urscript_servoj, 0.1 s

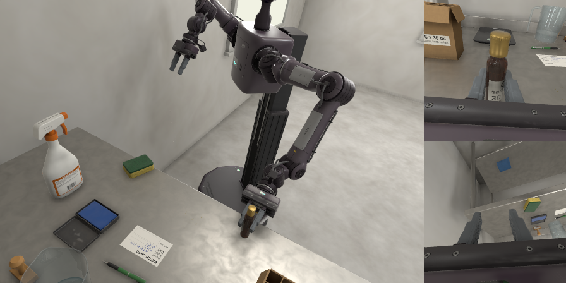R joints 133 24 -100 121 -60 6 163, 438 51 241, 45 34 -83, -53 85 6, 44. L joints 52 110 -118 98 50 -31 -78, 324 744 57, 69 70 -17, 71 -71 0, 26. Torso joints 725. Camera 600 1170 699, -25 -77 -59, -97 24 10
servoj([2.3153, 0.4250, -1.7484, 2.1039, -1.0456, 0.1086, 2.8401]) # right
rq_move(153) # right
servoj([0.9099, 1.9146, -2.0614, 1.7095, 0.8768, -0.5440, -1.3660]) # left
rq_move(196) # left
set_torso([0.725])

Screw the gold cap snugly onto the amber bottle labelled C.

servoj([0.9103, 1.9159, -2.0599, 1.7102, 0.8755, -0.5435, -1.3657]) # left
rq_move(126) # left
